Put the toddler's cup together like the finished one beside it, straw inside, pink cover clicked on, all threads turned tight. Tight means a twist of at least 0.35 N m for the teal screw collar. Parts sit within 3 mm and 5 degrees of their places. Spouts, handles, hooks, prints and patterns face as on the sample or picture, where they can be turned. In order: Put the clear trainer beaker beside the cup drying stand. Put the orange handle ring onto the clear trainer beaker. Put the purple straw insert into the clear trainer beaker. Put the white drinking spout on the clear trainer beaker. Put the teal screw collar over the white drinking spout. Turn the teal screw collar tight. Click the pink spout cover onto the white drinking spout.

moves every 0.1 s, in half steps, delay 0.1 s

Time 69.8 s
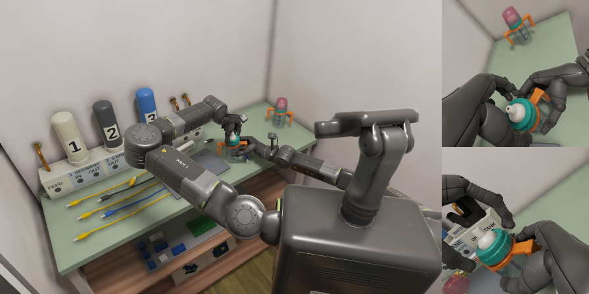C541 R510699478405530499499500600051t515512624i521577625m504577625r487576621l472573609e618681405 L509685477503600498461499408066t515493624i524413626m506413625r490460566l479461559e447626397

L500496500500408502500e519512531
L502496500498398502500
L502496500498388502500
L502496498498382504500
L502496498498384504500e587470570
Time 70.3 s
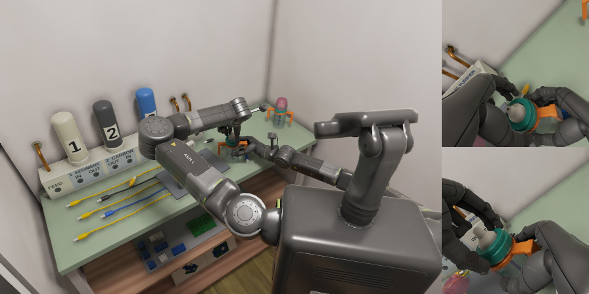C541 R510699478405530499499500600051t515512624i521577625m504577625r487576621l472573609e618682405 L509685477503600499546498411066t515493624i524413626m506413625r490460566l479461559e454627406

L502496498496384504500e595468566
L502498498496382504500
L502500498496384504500e588496552
L502502496496394504500e584494542
L502500498498412502500
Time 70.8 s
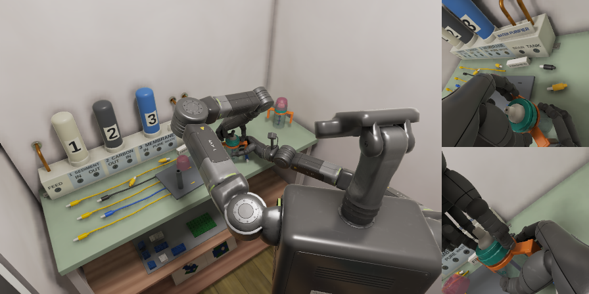C541 R510699478405530499499500600051t515512624i521577625m504577625r487576621l472573609e617681405 L509685477501600499600499492066t515493624i524413626m506413625r490460566l479461559e475622422

L502498498500442502500
L500500498500472500500e518504509
L502498498500492500500
hold
hold
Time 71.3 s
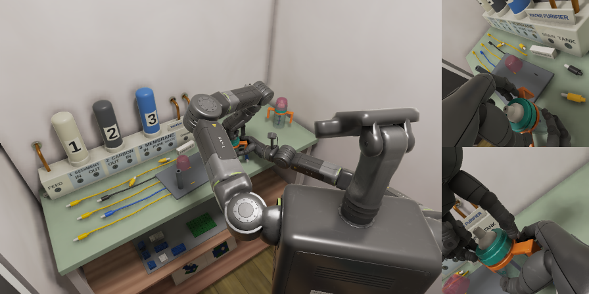C541 R510699478405530499499500600051t515512624i521577625m504577625r487576621l472573609e617681405 L509685477501600499596500528066t515493624i524413626m506413625r490460566l479461559e485622426

L500498498t500498500i500501500m500502500
L500500498t500495500i500504500m500505500
hold
L502500498500504500500t500495500i500504500m500505500
L502498498500524500500t500496500i500504500m500504500
L502498498500550500500t500501500i500501500m501500500
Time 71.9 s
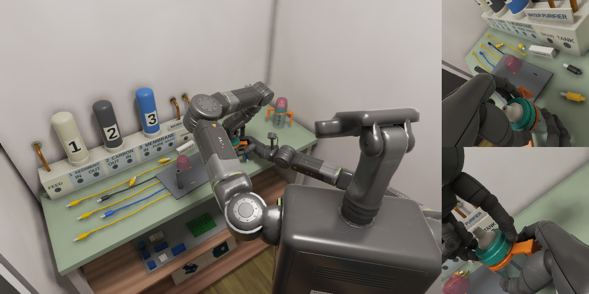C541 R510699478405530499499500600051t515512624i521577625m504577625r487576621l472573609e617681405 L509686477500600499597500525056t515489624i524417626m506419625r490460566l479461559e485622426

L502496496502580500500t500488499i500505500m500506499r500500498l500500499
L500496496502604500500t501475496i499511499m500512497r500500497l500500497e436484463
L500496498500614500500t501469494i499514498m500515496l501500497
L500496498500614500500t501476495i499511498m500512497r500500497e415502446
L502496498500614498500t500478496r500500497l501499498
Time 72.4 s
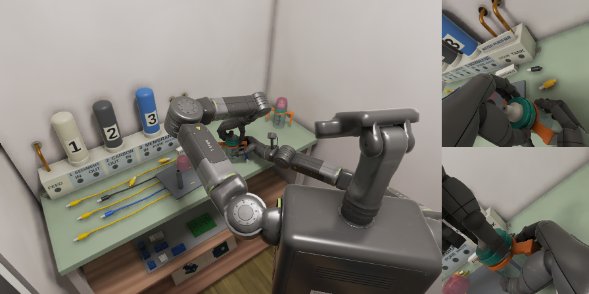C541 R510699478405530499499500600051t515512624i521577625m504577625r487576621l472573609e617682405 L509686477500600499585499448051t516486624i524420626m506421625r490460563l479461557e472619419

Rt500525496i499488498r501496499 L502496498500616498500t499483497i499507499m500509498l501499498e413520434
L500496498500616498500t499488499i499506500m500508499r500500497l500500498
L500496498502614498500t499491499i499504500m501506499l500500498
L500496498502604498500t498493500i500503500m501505500r500499497l500500498
L500496498502594498500t498494499l500499498e464526462
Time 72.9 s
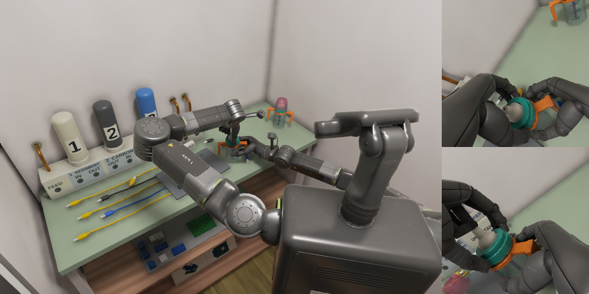C541 R510699478405530499499500600051t515512624i521577625m504577625r488576621l472573609e617682405 L509686477499600499502499400052t516487625i524420626m506420625r490460560l479460554e451625403

L502496500500588498500m500505499l500499499
L502498500500584498500r500498500
L500498500500582498500t499492500m500506499
L498496498500584498500t500491499r500499500
L500496498500586498500t500490499i499504499r500499499
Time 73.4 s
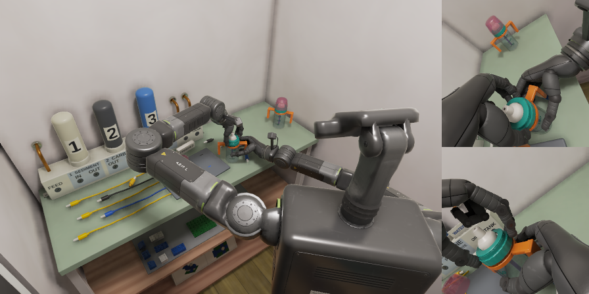C541 R510699478405530499499500600051t515512624i521577625m504577625r488576621l472573609e617682405 L509686477499600499432499426052t515487625i524420626m506420626r490458558l478459552e446631398

L500498498500590498500t500491499m500506499
L502498500500600500500l500499499
L502498498500610500500t499492499i499504500e561508569
L502498498500616500500
L502498498500618500500
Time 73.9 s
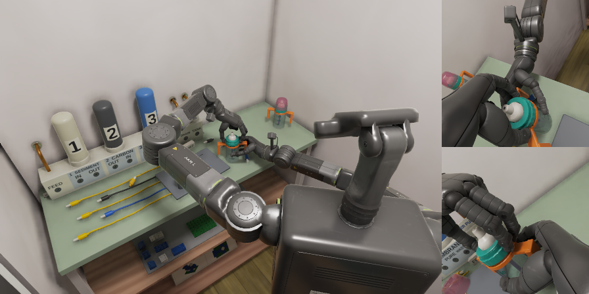C541 R510699478405530499499500600051t515512624i521577625m504577625r488576621l472573609e617682405 L509686477500600499400500504052t516487624i524419625m506420626r490457557l478458551e454635409

L502498498500618500500e604506575
L502498498500614500500
L502496498500594500500
L500498498500572502500
L500498496500542502500
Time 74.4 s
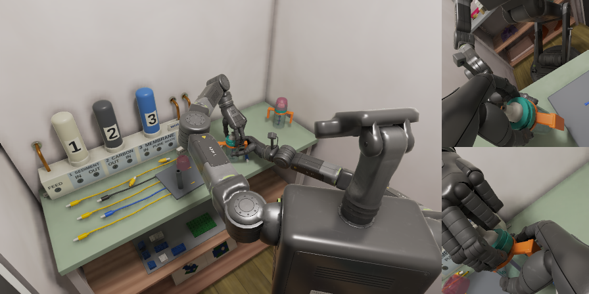C541 R510699478405530499499500600051t515512624i521577625m504577625r488576621l472573609e617682405 L509686477501600499443501582052t516487624i524420625m506420626r490457557l478458551e478637426

L500496496
Lt499490500r499500499
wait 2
L502496498t500495499i500502500m500503499
Lt500500499i500501500m500501500r501500500
L502494498t500501500i500499500m500499500
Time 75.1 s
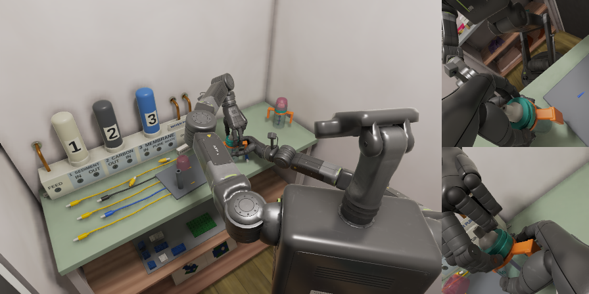C541 R510699478405530499499500600051t515512624i521577625m504577625r488576621l472573609e617682405 L509686477500600499453501589052t515487625i524420625m506420626r489457557l478458551e482637428

L502492496500496500500t500502500i500498500m500498500
L502492496500476502500t500502500i500497500m500498500e484494493
L500492498502450502500t500503500i500497500m500497500e459490482
L500492498502420502500t500505500i500495500m500494500r499500503l501502502e428494463
L500494496502398500500t500504500m500495500r499501504l500501503e403498444
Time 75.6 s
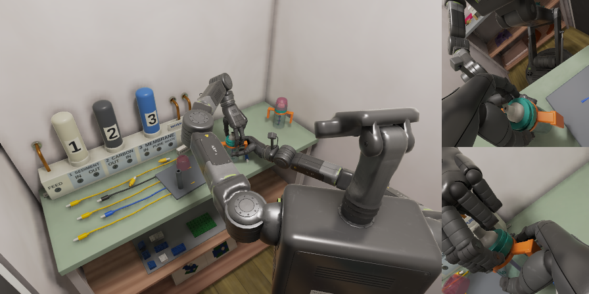C541 R510699478405530499499500600051t515512624i521577625m504577625r488576621l472573609e617682405 L509686477499600500439500580058t515490624i524417625m506417626r490457557l478458551e479636426

L500494496502386500500l500502505
L502494498502384500500r500503504e405494426
L504494498502384500500r500501504
L504496498502384500500r500501505l501500502
L502496498502394498500m501500500r500500502e447484434
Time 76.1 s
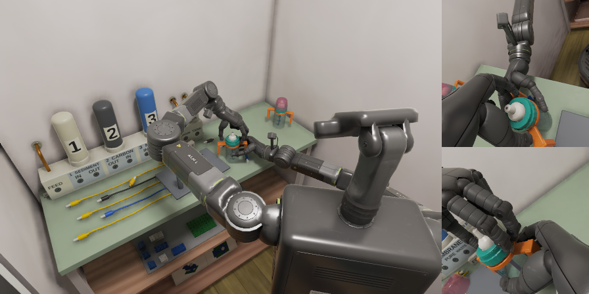C541 R510699478405530499499500600051t515512624i521577625m504577625r488576621l472573609e618682405 L509685477498600499400498497066t515494624i524413625m506413626r490460563l478461556e455634410

L502496498504406498500r500500502l501500502
L502496498502412500500t500499500
L504498498500414500500
L504496498500416500500l500500501
L502496498502416500500e500500500
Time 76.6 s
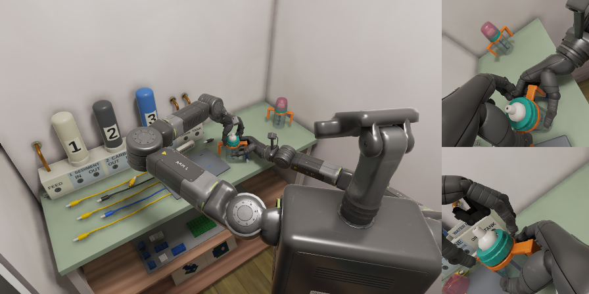C541 R510699478405530499499500600051t515512624i521577625m504577625r488576621l472573609e618681405 L509685477498600499436498423066t515494624i524413625m507413626r490460566l479461559e447630398

L502496498502412502500e509516518
L502498498500406502500
L502496500500396500500
L502496500502388500500
L502498500502384502500
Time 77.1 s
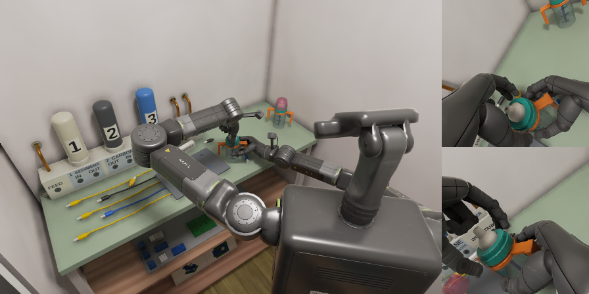C541 R510699478405530499499500600051t515512624i521577625m504577625r488576621l472573609e618682405 L509685477499600498511498401066t515493624i524413625m507413626r490460566l478461559e451630403

L502498500500384502500e581476568
L502498498500384502500
L500496498500384502500e589484558
L502500496498382502500e588480548
L502500496498388502500e588476540
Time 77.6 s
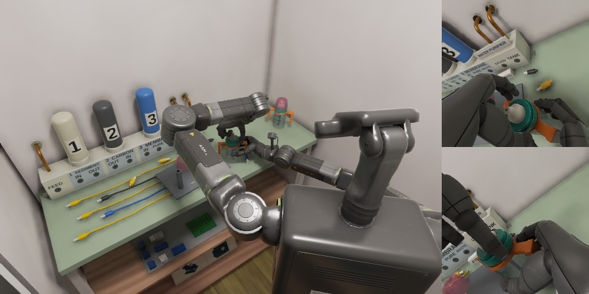C541 R510699478405530499499500600051t515512624i521577625m504577625r488576621l472573609e617682405 L509685477500600499590500457066t515493624i524413625m507413626r490460566l478461559e470625419

L502500498500406502500e569486529
L502500498500432502500e551494520
L502500496500462500500
hold
L500496498
